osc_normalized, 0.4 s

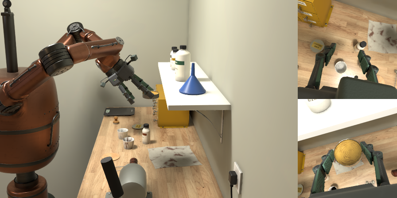R 676 -100 378, 74 0 -67, 0 -100 0, 79. L 574 236 244, 57 0 -82, 0 -100 0, 70. Camera 649 -1678 811, 1 96 -28, 100 -2 -1

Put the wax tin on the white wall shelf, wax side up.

[0.123, -0.173, 0.438, 0.000, 0.000, 0.000, -0.01, 0.000, 0.000, 0.000, 0.000, 0.000, 0.000, -0.01]
